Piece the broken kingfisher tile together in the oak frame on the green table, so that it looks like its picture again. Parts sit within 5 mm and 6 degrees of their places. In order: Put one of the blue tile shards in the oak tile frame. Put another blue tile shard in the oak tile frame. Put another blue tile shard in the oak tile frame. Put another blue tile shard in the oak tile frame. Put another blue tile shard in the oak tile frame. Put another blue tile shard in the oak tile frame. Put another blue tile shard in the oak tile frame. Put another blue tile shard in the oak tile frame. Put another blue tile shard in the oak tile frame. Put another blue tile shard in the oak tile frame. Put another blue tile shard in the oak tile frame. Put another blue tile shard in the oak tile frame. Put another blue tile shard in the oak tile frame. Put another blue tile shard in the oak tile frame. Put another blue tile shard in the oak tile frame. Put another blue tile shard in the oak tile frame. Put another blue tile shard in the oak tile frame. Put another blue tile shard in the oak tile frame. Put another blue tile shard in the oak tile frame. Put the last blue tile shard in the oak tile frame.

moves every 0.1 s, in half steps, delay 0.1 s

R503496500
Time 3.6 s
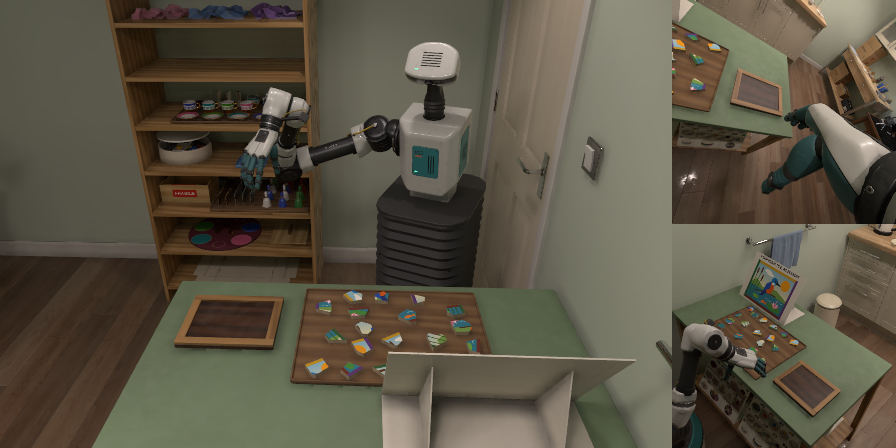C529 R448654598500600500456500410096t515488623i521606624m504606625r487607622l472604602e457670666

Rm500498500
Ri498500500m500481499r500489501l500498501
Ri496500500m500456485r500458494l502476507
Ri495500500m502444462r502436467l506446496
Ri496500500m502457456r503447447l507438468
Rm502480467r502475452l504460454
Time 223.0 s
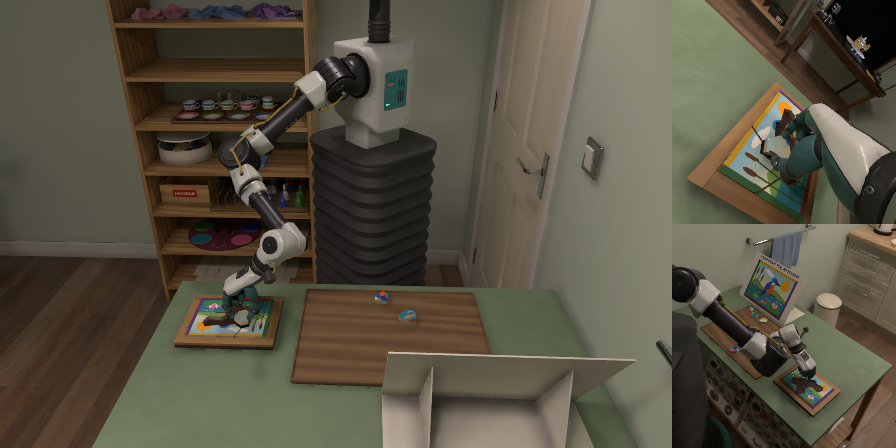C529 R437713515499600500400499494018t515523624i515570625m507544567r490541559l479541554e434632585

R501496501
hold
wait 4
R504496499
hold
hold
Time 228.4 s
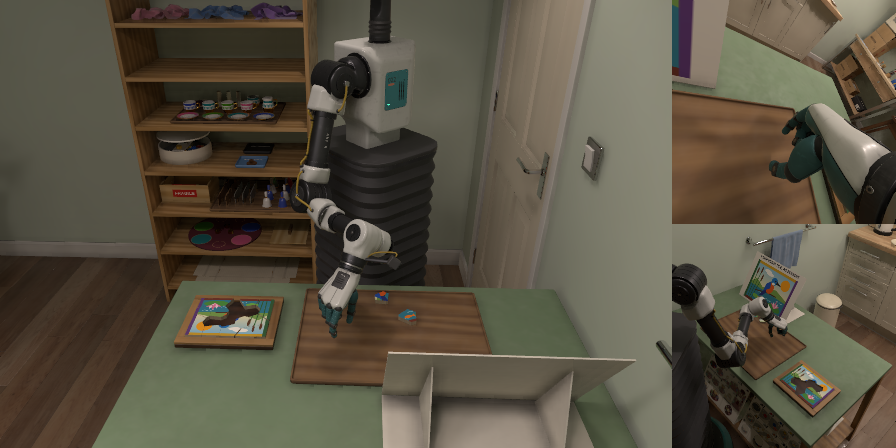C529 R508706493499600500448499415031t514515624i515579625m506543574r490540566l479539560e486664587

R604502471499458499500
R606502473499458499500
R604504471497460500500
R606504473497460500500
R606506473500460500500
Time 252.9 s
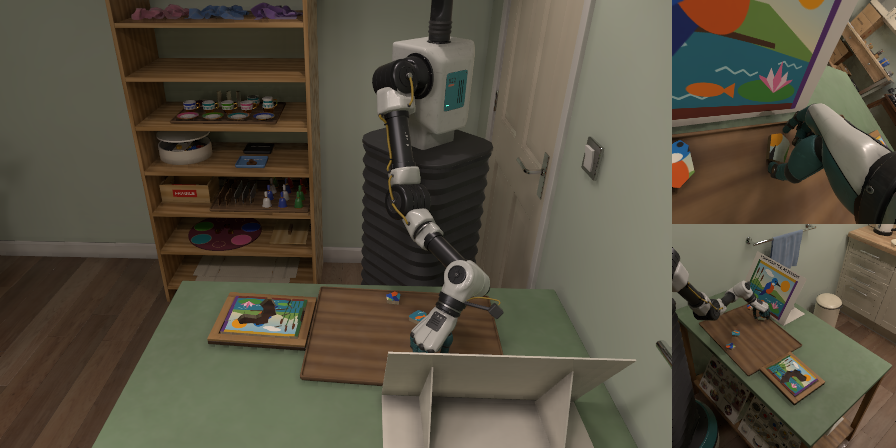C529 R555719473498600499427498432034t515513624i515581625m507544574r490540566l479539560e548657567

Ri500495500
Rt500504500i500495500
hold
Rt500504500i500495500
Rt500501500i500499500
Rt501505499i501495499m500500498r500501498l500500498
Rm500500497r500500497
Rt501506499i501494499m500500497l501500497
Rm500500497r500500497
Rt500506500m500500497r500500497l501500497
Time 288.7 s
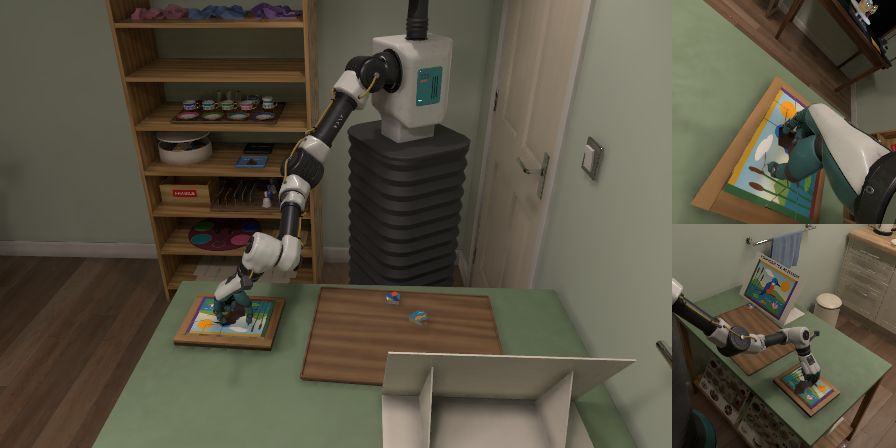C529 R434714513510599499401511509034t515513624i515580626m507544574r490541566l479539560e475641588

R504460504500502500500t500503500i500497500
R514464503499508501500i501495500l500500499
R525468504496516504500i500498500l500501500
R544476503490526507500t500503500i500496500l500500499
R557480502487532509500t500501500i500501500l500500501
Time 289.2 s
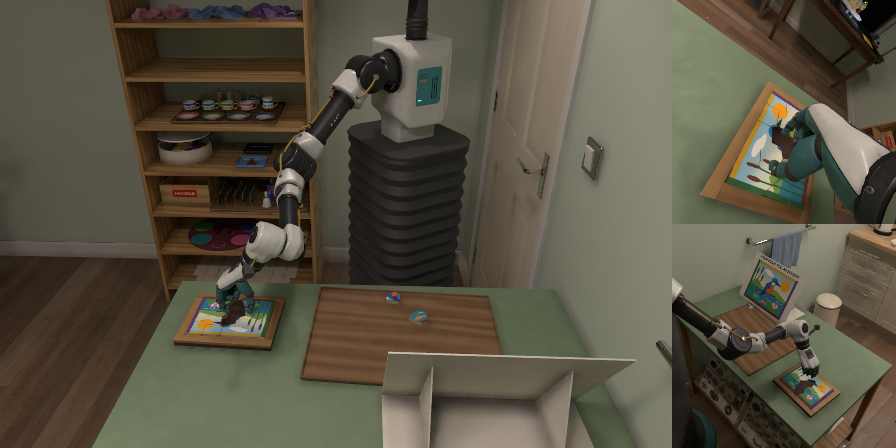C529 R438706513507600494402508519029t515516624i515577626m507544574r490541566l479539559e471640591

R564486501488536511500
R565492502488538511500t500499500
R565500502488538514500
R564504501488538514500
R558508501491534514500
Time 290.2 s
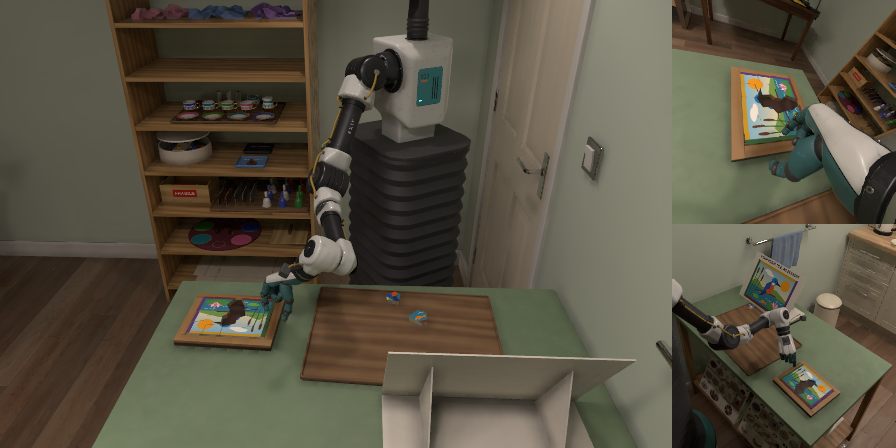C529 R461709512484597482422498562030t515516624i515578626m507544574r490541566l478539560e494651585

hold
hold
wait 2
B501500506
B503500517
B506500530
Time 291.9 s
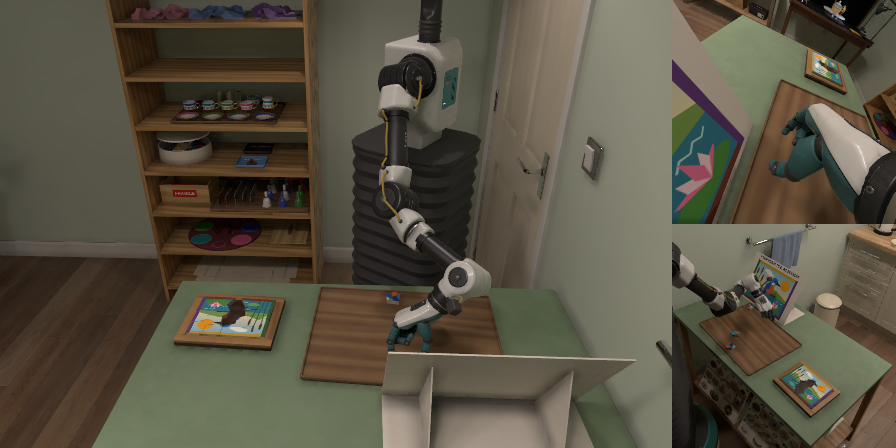C529 R545709471494597476402499520030t515516624i515578626m507544574r490541566l478539560e538651553

B512501564
B510500554
B509500543
B506500531
B503500518
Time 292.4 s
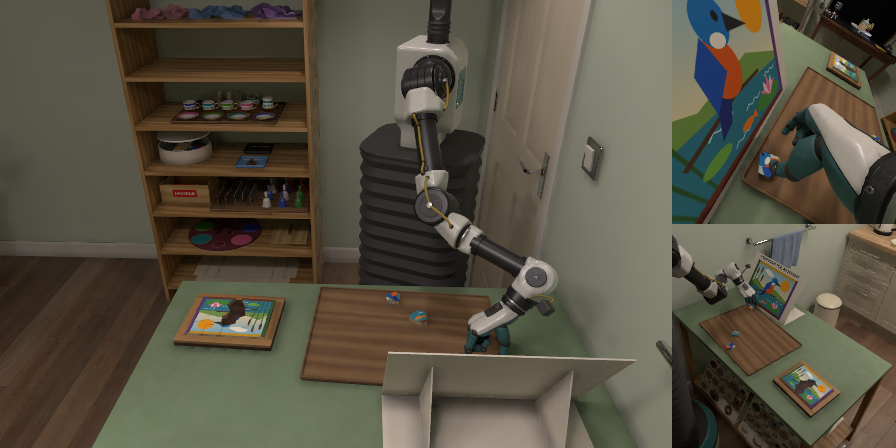C529 R584709467499597476400499500030t515516624i515578626m507544574r490541566l478539560e563651545

hold
hold
hold
hold
hold
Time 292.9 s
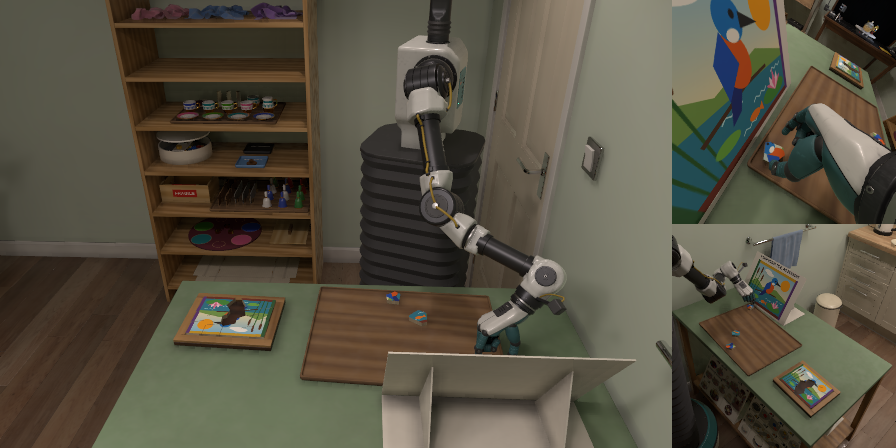C529 R588709467499597476400499498030t515516624i515578626m507544574r490541566l478539560e567651544

R500506503
R499516501
R497518503
R499512501
R499506501
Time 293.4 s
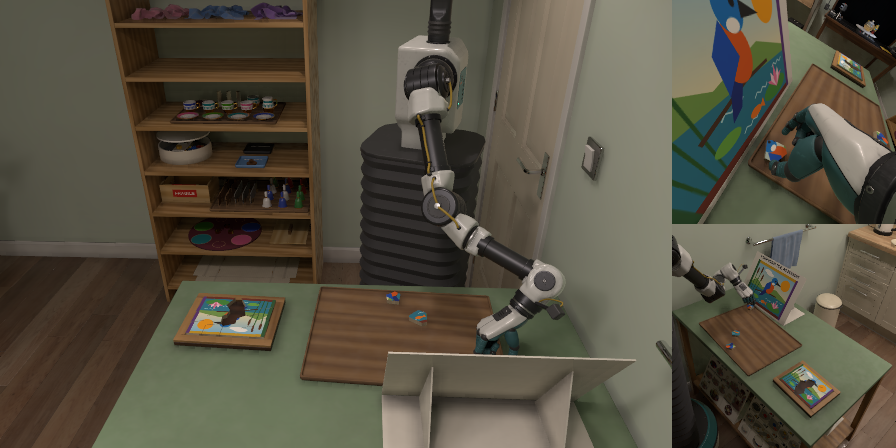C529 R588712467499597476400499498030t515516624i515578626m507544574r490541566l478539560e568651545

hold
hold
hold
R500510503500500503500
R498522504
R501526504
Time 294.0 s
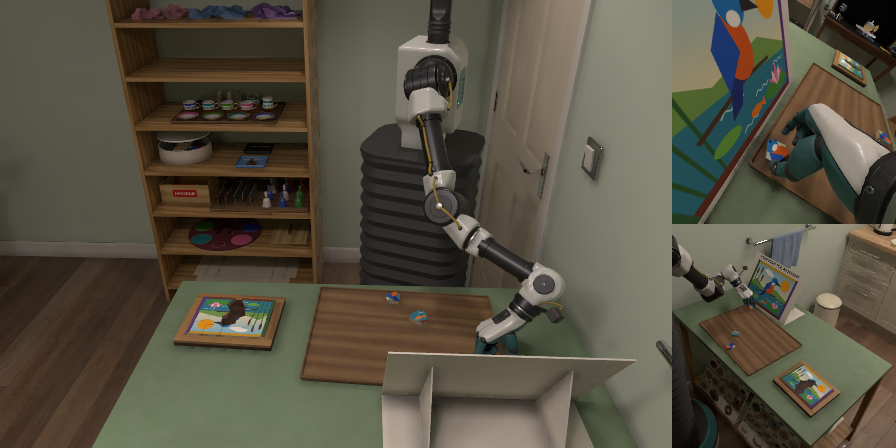C529 R587715467498597476400498498030t515516624i515578626m507544574r490541566l478539560e569651545

R500520503
R500512503
R499506501
hold
hold
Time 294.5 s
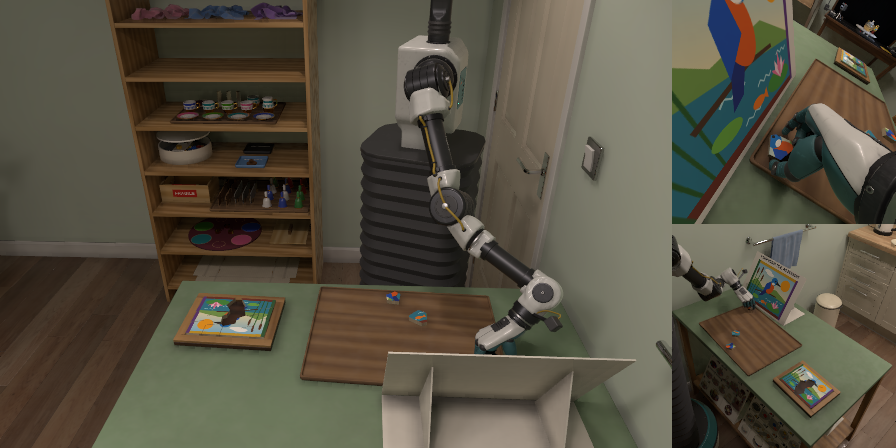C529 R587719467498597476400497498030t515516624i515578626m507544574r490541566l478539560e573651546

hold
Rt500505500i500495500
hold
Rt500505500i500494500
Rt500505500i500494500
Ri500494500
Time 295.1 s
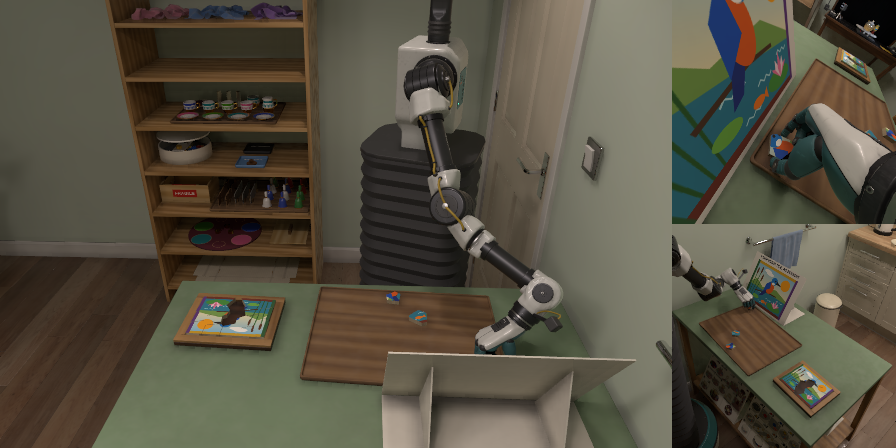C529 R587719467498597476400498498022t515521625i515572626m507544574r490541566l478539560e573651546

Rt500500499i500498500
Rt500504499i500494499m500500499r500500499l500500499
Rt500506499m500500497r500500497l501500497
Rt500508499i500493498
Rm500500497r500500497
Ri501493499m500500497r500500497l500500498
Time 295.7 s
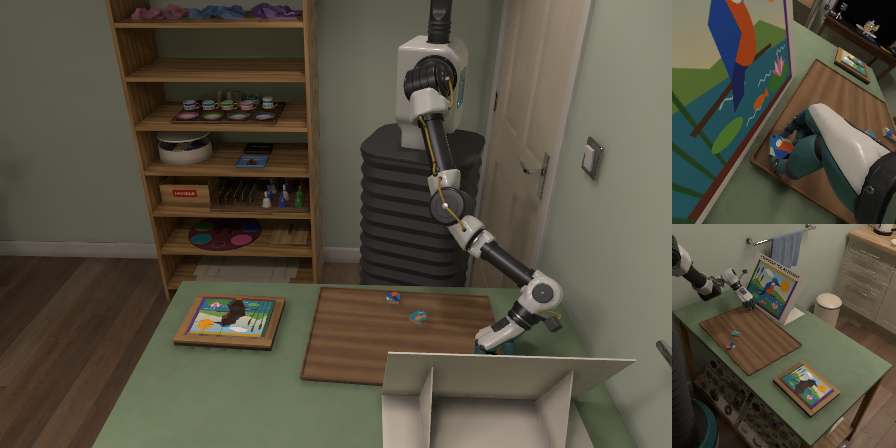C529 R587719467498597476400497498021t515521624i515570626m507544571r490541563l479539558e573651546

Rm500500497l500500498
Rm500500497r500501497l500500498
R500494503
R500480503l500501498
R498464504
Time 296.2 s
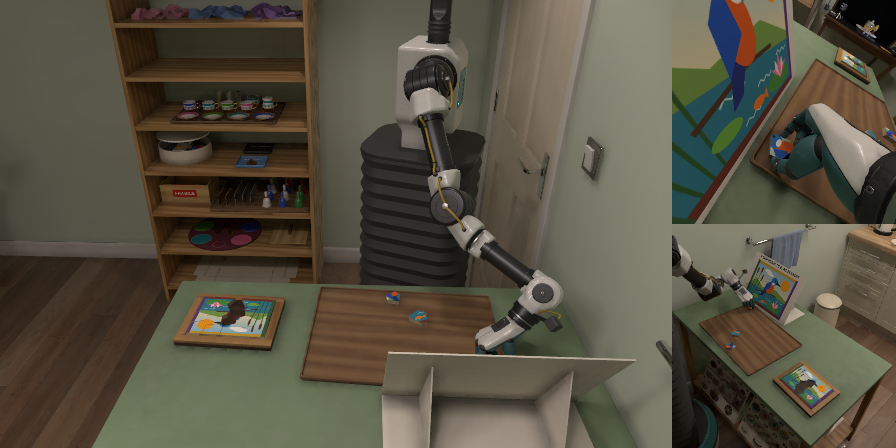C529 R587719467498597476400498498020t515521624i515570626m507544567r490541560l479539555e573651546

R498448504
R500442503
R500458503
hold
hold
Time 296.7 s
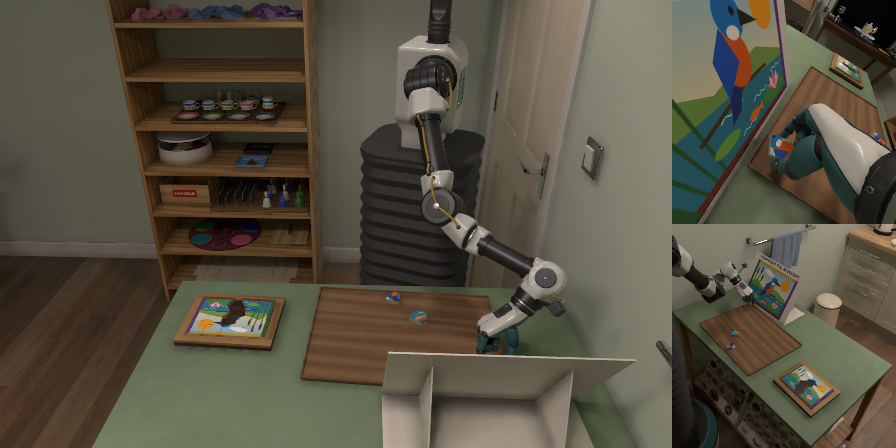C529 R587709467498597476400498498020t515521624i515570626m507544567r490541559l478540554e567651544

hold
hold
hold
R501496501
hold
hold
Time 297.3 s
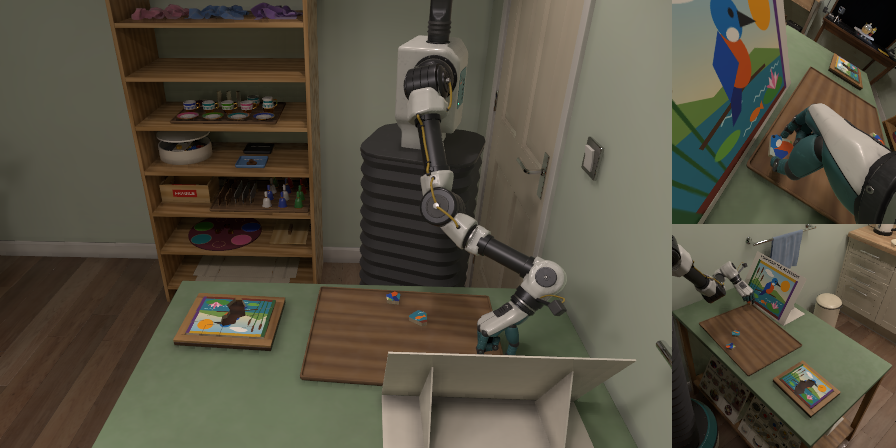C529 R588709467498597476400497498020t515521624i515570626m507544567r490541559l478540554e567651544

hold
B499500500
B494498499
B488496497
B482494496
B475492494
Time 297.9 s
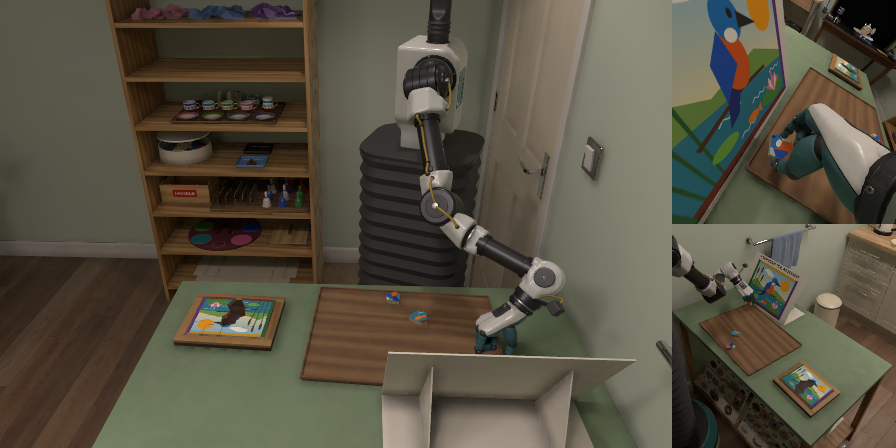C529 R584709467498597476400497498020t515521624i515570626m507544567r490541559l478540554e562651545

B469489493
B464488491
B459487490
B454485489
B450484489
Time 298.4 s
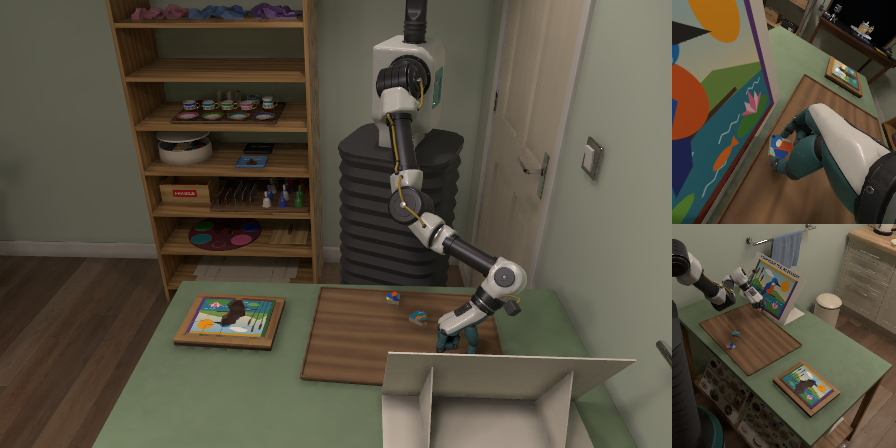C529 R559709469497597476400497501020t515521624i515570626m507544567r490541559l478540554e539651547

R497496503 B448483488
B445482487
B443481486
B442482486
B442481486
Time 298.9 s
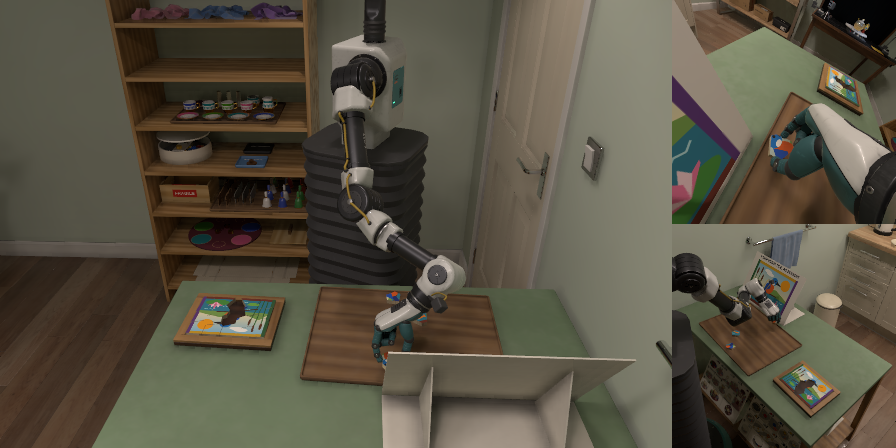C529 R522709472496597476400497506020t515521624i515570626m507544567r490541559l478540554e504651552

B444482486
B444482487
B446483487
B449483488
B453484489
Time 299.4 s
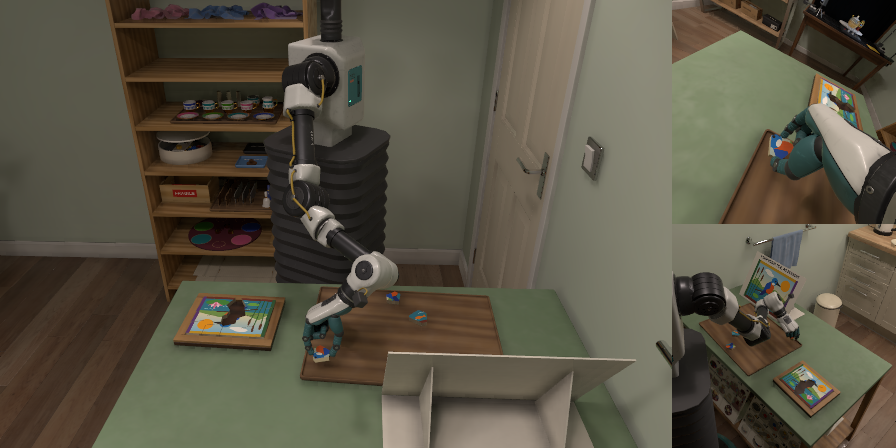C529 R487709478495597476401498510020t515521624i515570626m507544567r490541559l478540554e477651557

R503496500500502500500 B456486490
B461488491
B467489492
B474491493
B479493495
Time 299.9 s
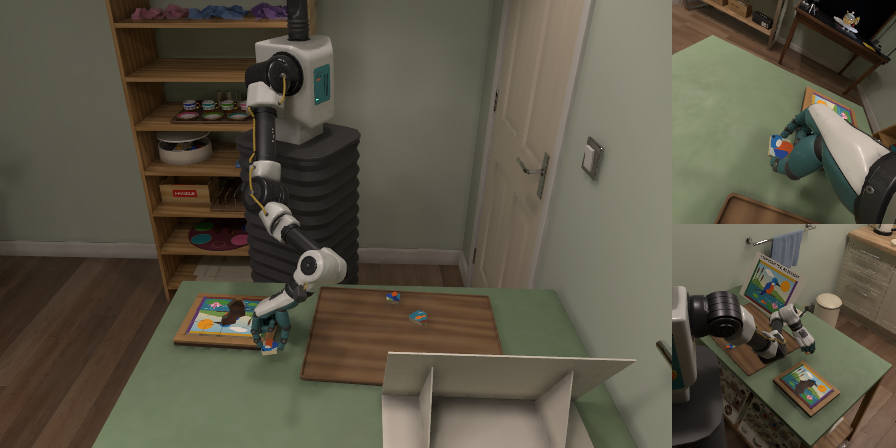C529 R456709484495597476401498515020t515521624i515570626m507544567r490541559l478540554e448651563

B485495497
R504498502 B492497498
hold
hold
hold
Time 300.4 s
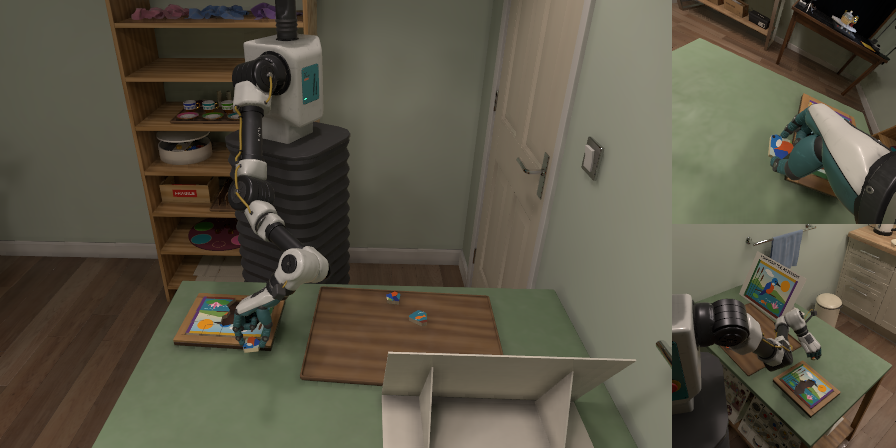C529 R449709485494597476401498516020t515521624i515570626m507544567r490541559l478540554e444651565

hold
hold
R485484519500498500500
R472474540500494500500
R455472566500490500500
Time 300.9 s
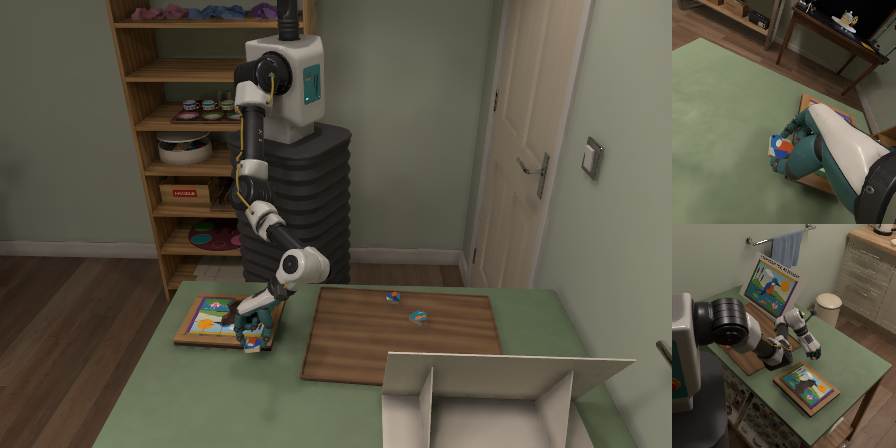C529 R448708487494597476401498515020t515521624i515570626m507544567r490541559l478540554e437652566

R443480583500488500500
R437494594500486500500
R439506593500486500500
R445518584501486499500
R452526572503488500500
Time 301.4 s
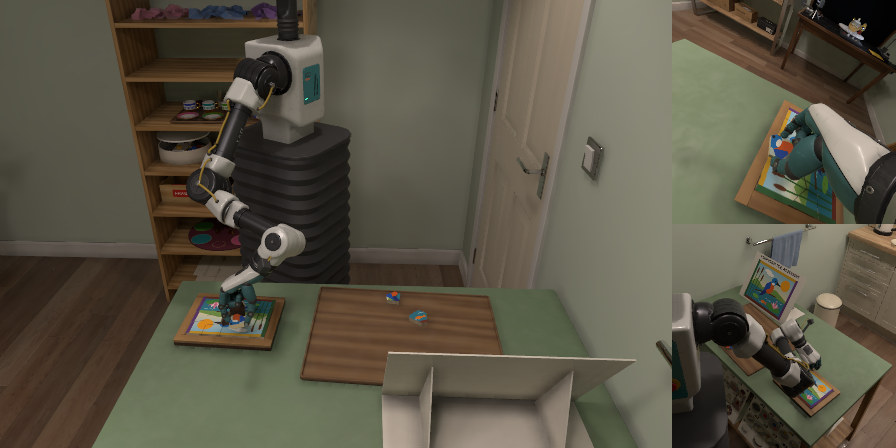C529 R436706505497597475400498505020t515521624i515570626m507544567r490541559l478540554e410649574

R464528552501492501500
R478524535501496501500
R489514518
hold
R503500503
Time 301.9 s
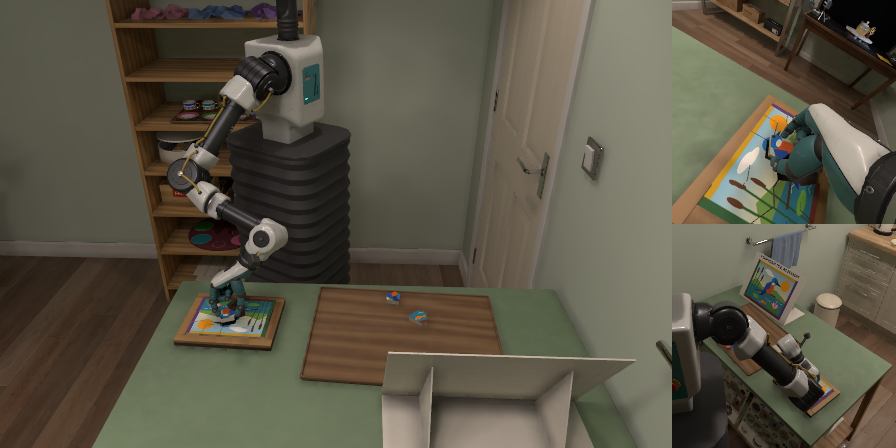C529 R428712517498597476400497499020t515521624i515570626m507544567r490541559l478540554e398645581

Rt501506499i501493498m500500499
hold
hold
R506500500
R506502500
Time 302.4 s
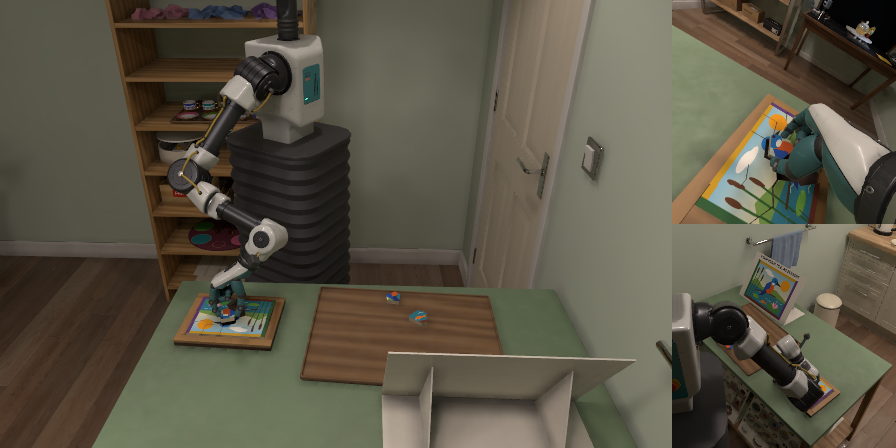C529 R428713517498597476400497499021t515521624i515569625m507544566r490541559l478540554e398645581

R506504500499502501500
R503502500
R503504500
R501504501
R501504501
